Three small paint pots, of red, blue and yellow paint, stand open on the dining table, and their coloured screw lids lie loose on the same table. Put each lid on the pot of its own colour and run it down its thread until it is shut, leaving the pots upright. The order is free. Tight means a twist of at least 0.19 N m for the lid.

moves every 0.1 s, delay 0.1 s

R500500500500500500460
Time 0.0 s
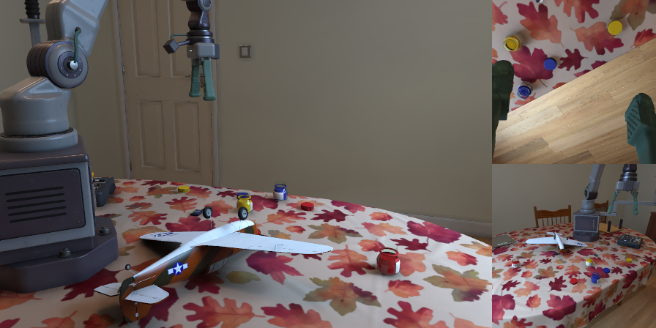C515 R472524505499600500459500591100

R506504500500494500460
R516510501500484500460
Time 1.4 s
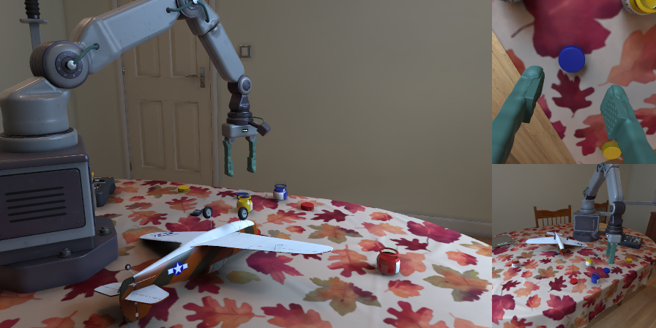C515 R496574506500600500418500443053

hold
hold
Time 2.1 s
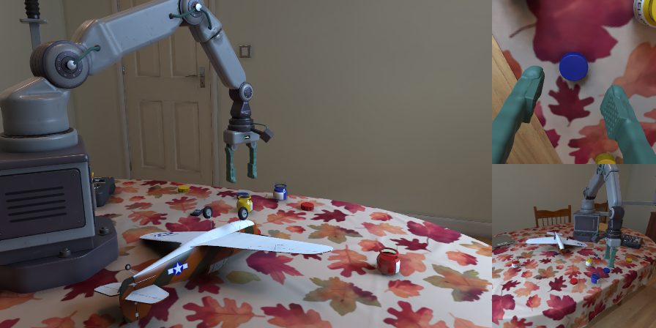C515 R497578506500600500420499440053

R501521500
R500516500
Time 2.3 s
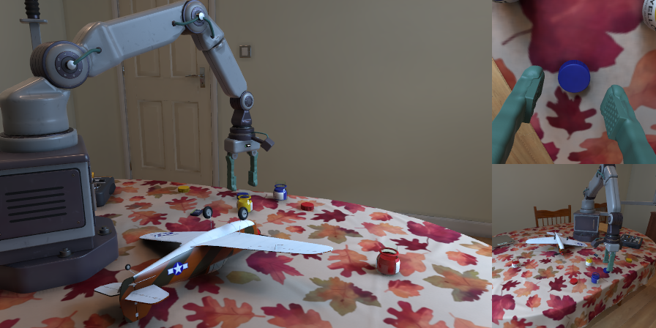C515 R497584506500600500420499440053

R500511500
R500506500
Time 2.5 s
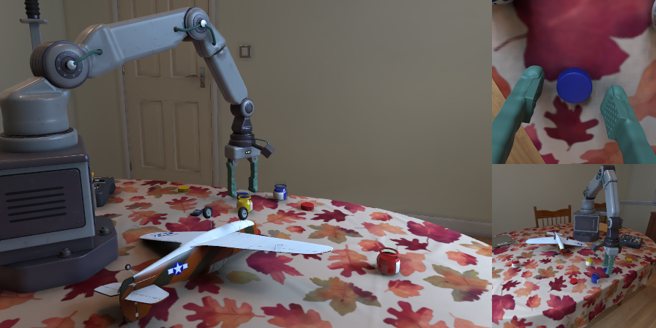C515 R497588506500600500420499440053

hold
hold
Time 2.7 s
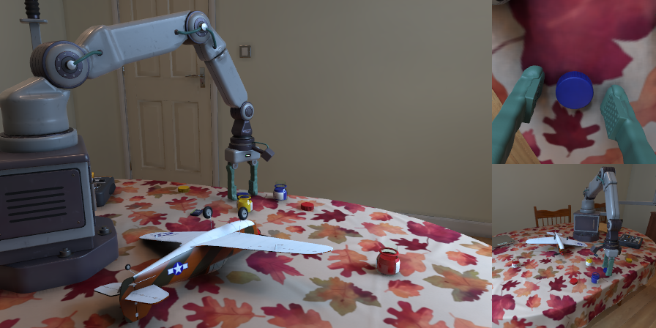C515 R497589506500600500420500440053

R500500500500500500460
R500500500500500500460
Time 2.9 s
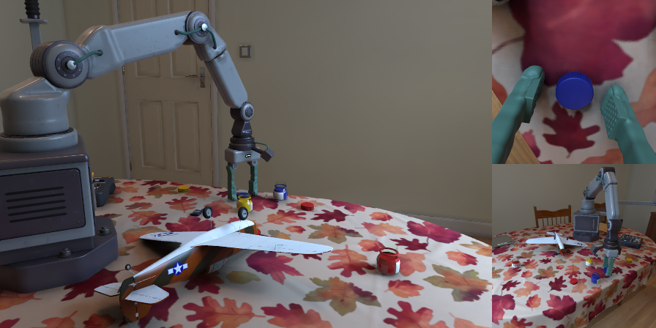C515 R497589506500600500420500440053

R500500500500500500460
R500500500500500500465
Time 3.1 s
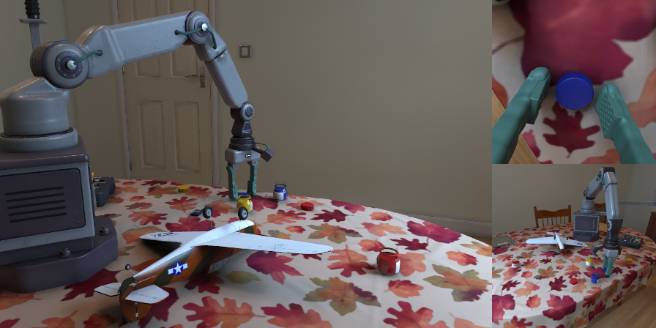C515 R497589506500600500420500440035

hold
R500501500
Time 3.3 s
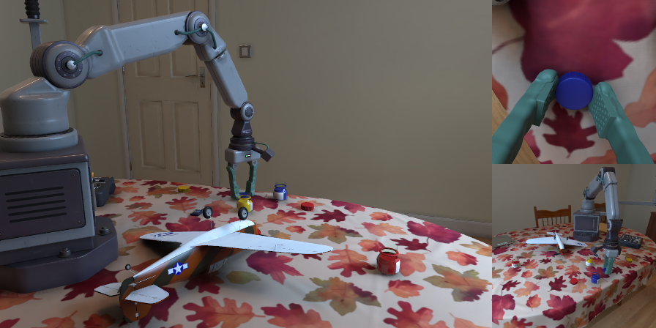C515 R497589506500600500420500440030

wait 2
R500491500500491500500
R500479500500480500500
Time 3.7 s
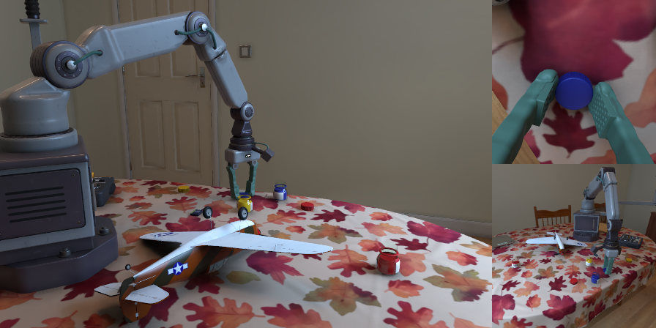C515 R497589506500600500420500440030

R504466499500468500500
R510460497500460500500
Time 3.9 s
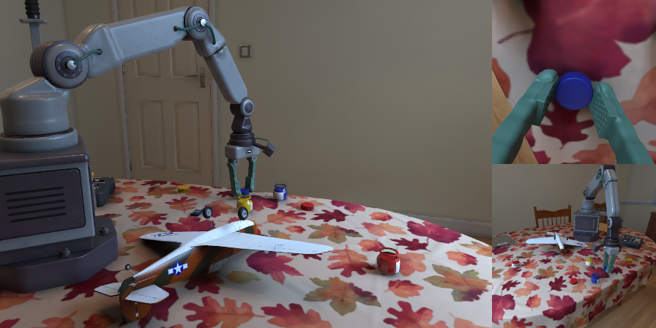C515 R497585506500600500430500429030

R522465495500456500500
R532474493499456500500
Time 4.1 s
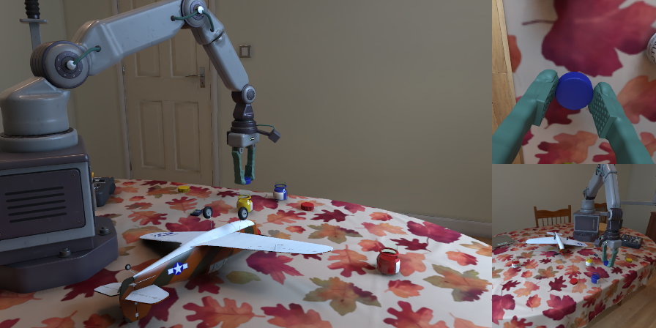C515 R499576505500600500454500411030

R537485492499459500500
R537495492500463500500
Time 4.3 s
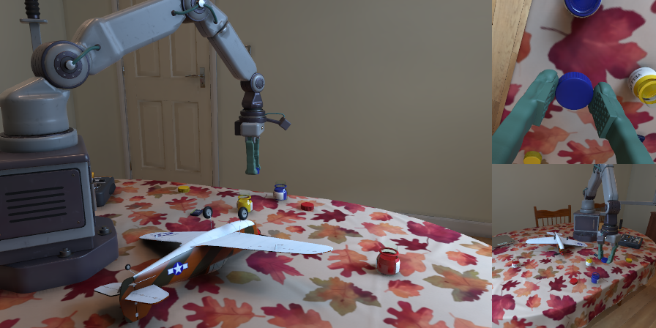C515 R506570504500600500486500401030

R529500493500467500500
R519501496500473499500
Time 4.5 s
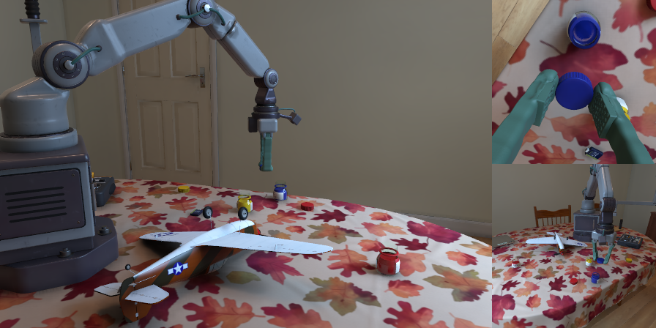C515 R514569502499600500514500401030

R509503498500484499500
R503504499500494500500
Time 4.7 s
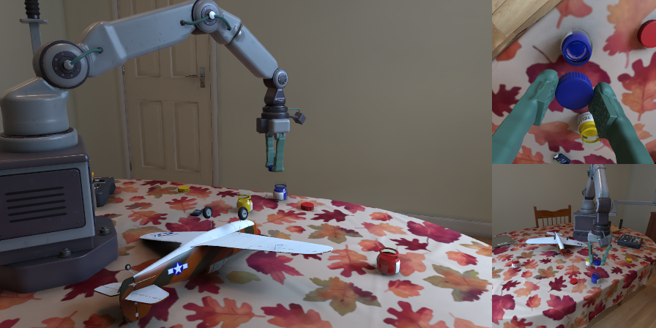C515 R519569501500600500534500406030

hold
hold
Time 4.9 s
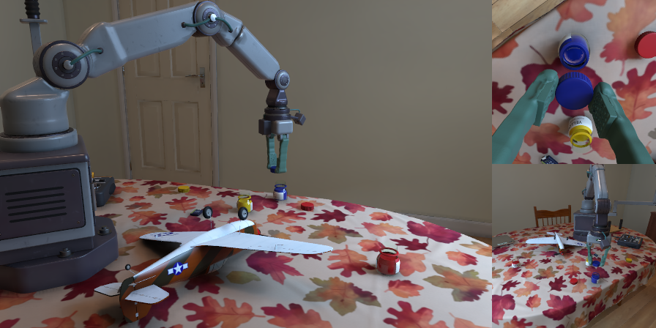C515 R520570501500600500539500408030

hold
R503505503
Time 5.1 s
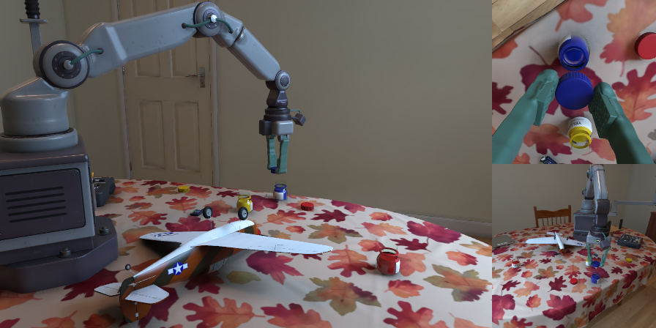C515 R520570501500600500539500408030

R506509505
R506512505
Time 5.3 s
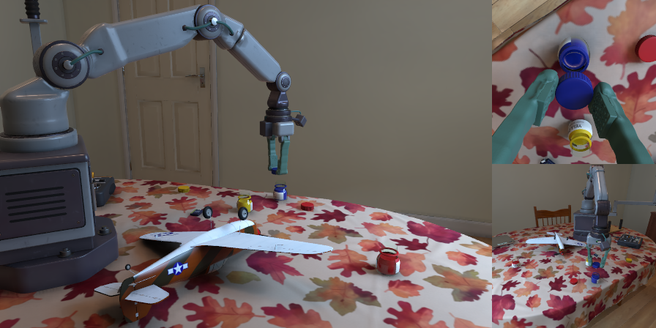C515 R520571501500600500539500408030

R505512504
R503510502
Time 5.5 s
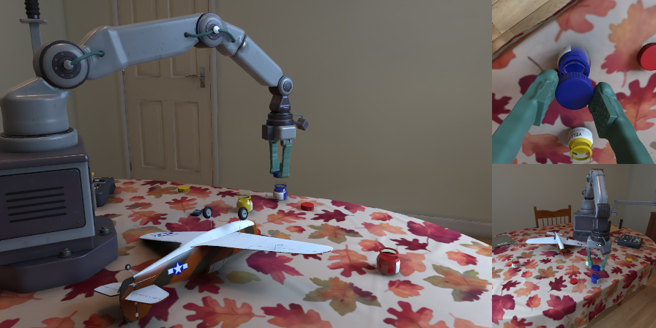C515 R522574502499600500539500408030

R501507501
R501505501
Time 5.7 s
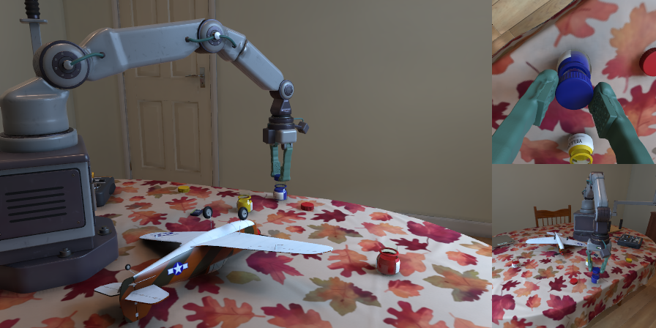C515 R522576503500600500539500408030

R500505500
R500504500
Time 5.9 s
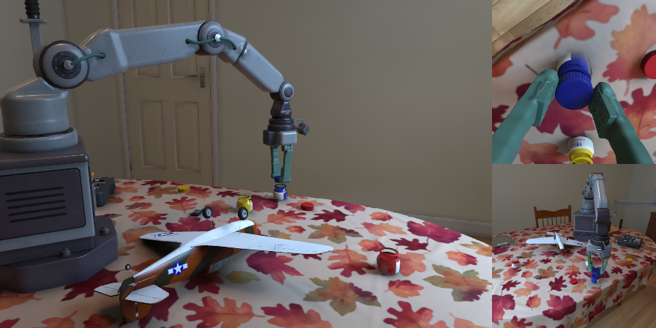C515 R522577503500600500539500408030

hold
hold
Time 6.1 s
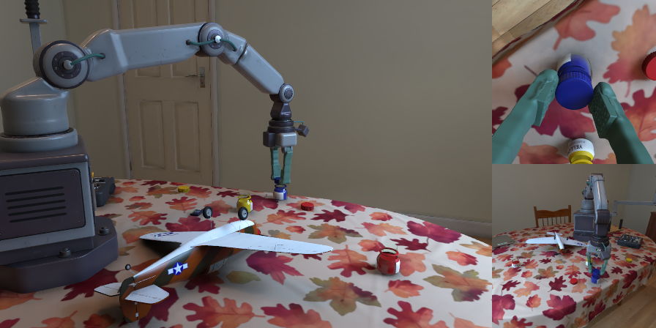C515 R522578503500600500539500408030

R500499500
R500500500500502500500
R499503500500510500500
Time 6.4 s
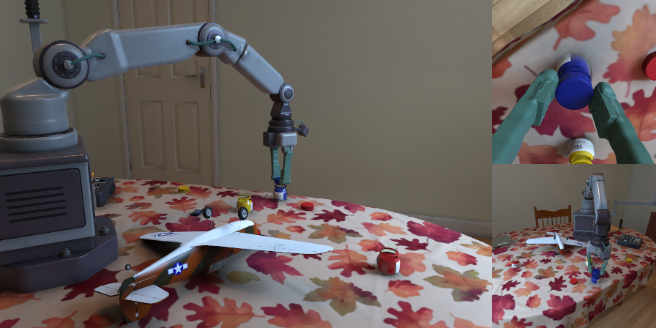C515 R522578503500600500539500408030

R499507500500520500500
R499506500500535500500
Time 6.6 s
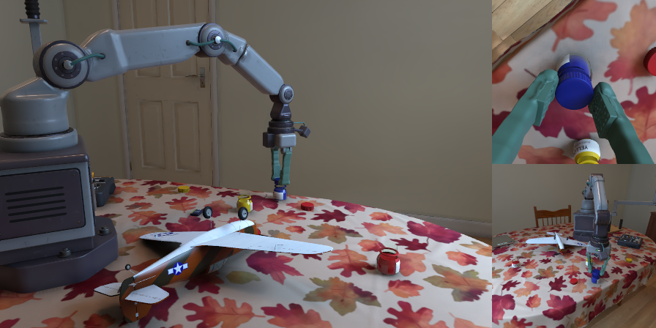C515 R522578503500600500529500404030

R499507500500547500500
R499507500500552499500
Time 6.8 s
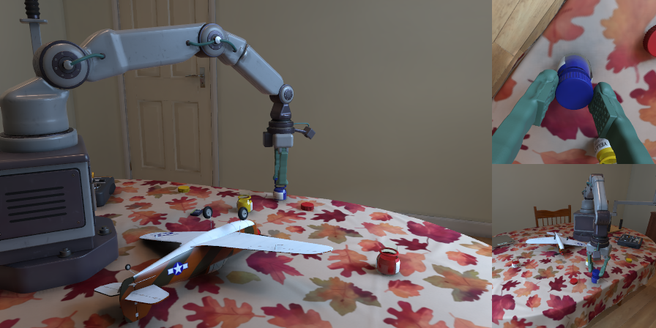C515 R522578503500600500500500400030

R499507500500553499500
R499507501500555500500
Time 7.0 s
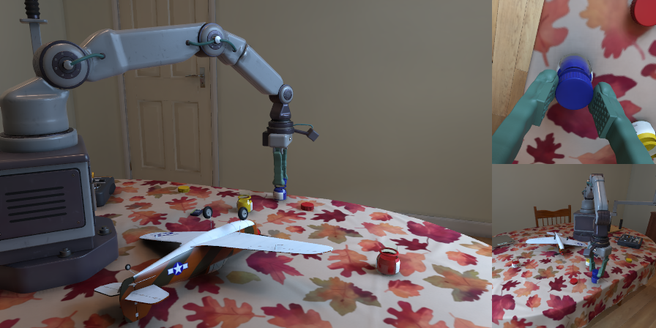C515 R522578503500600500462500407030

R499507501501556500500
R499507501501556500500
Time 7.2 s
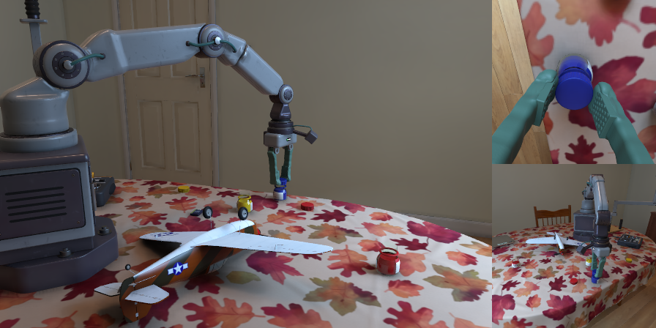C515 R522578503500600500428500431030

R499507501501556500500
R499507501501556499500
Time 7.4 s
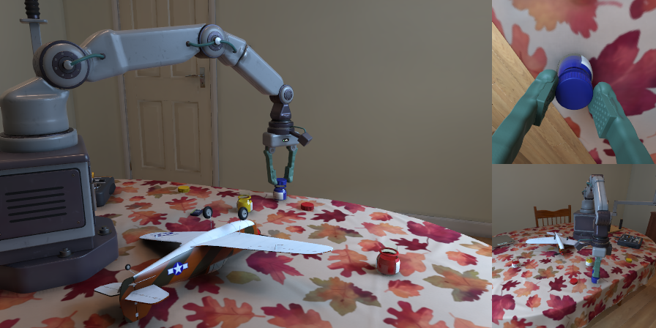C515 R522579503500600500406500466030

R500507501501556499500
R500507501500556500500
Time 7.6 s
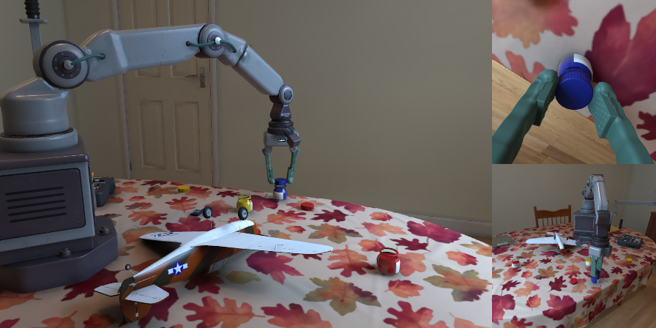C515 R522579503500600500400500506030

R500507500500556500500
R499508500501556499500
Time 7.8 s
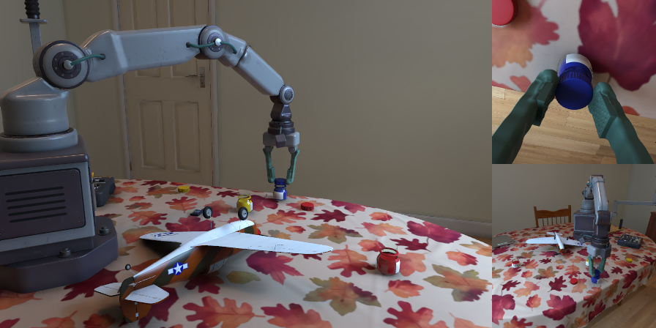C515 R522579503500600500411500546030

R499509500501557499500
R499510500500556500500
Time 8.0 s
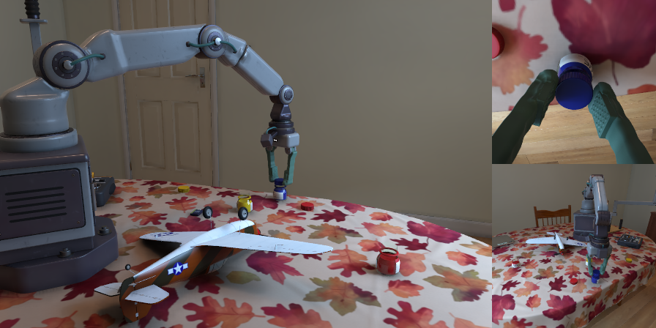C515 R522579503500600500438500579030

R499511500500556500500
R499512500501556500500
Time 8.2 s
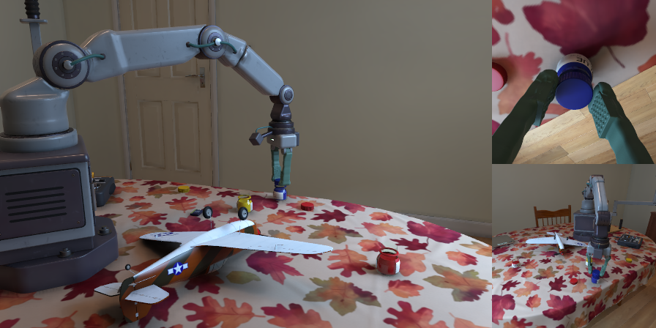C515 R522579503500600500475500597030

R499513499501556500500
R499514499501557500500
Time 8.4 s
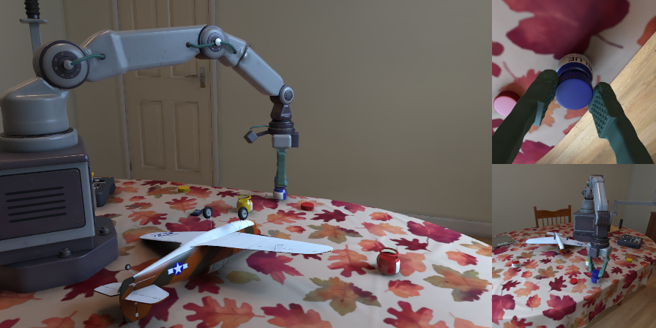C515 R522579503500600500517500599030

R499514499501556500500
R499515499500549500500
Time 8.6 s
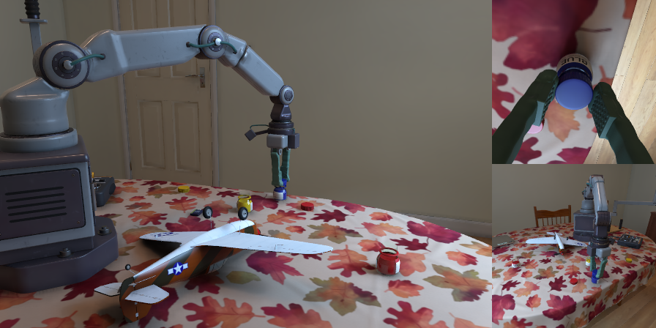C515 R522579503500600500555500583030

R499515499500541500500
R499515499501537499500
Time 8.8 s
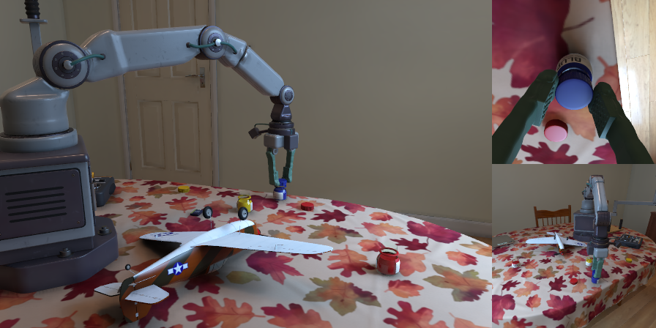C515 R522579503500600500580500560030

R499515498500535500500
R498515498500528501500
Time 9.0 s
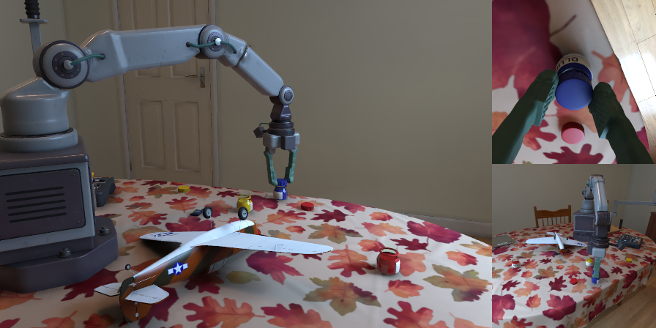C515 R523579503501600501593499537030

R497515497499519501500
R497515496499514501500
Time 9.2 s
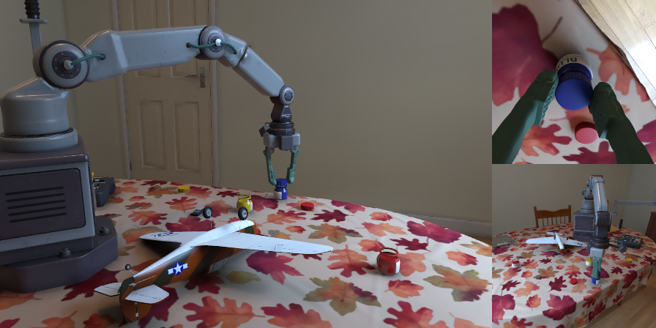C515 R523579504500600501598499519030

R497515496499512501500
R500500500500497500500
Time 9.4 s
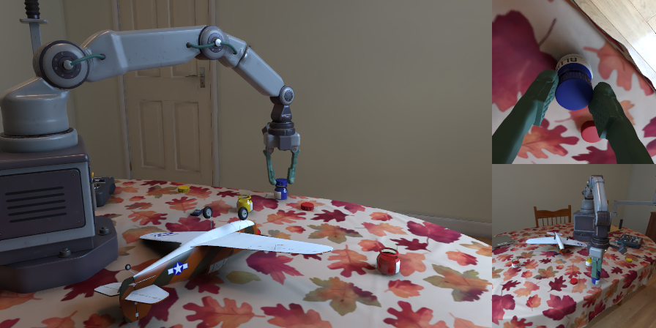C515 R523579504501600501599499510030

hold
hold
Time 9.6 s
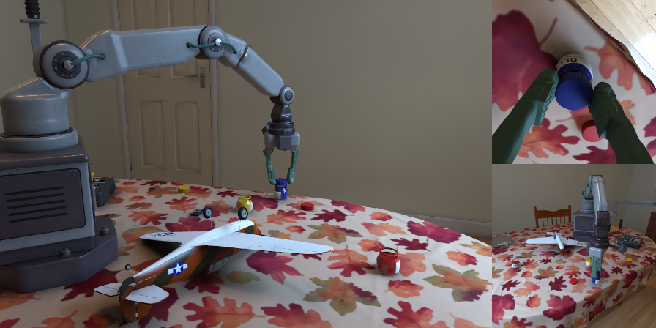C515 R523579504501600501599499515030

hold
hold
R500500500500500500523
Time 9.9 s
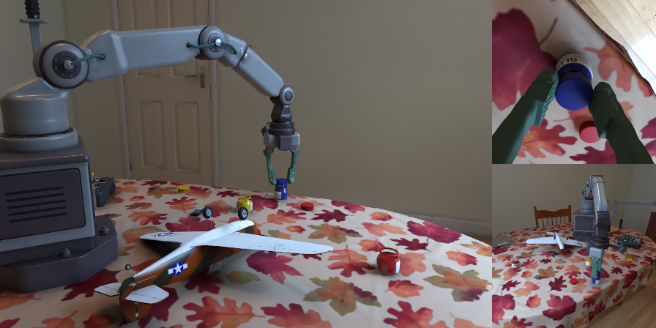C515 R523579504501600501599499515030

hold
hold
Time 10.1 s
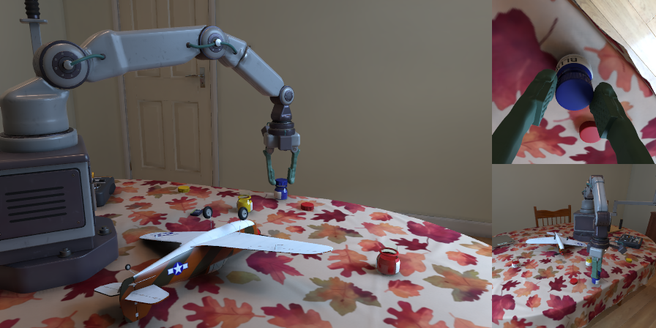C515 R523579504501600501599499515039

hold
R500497500500497500500
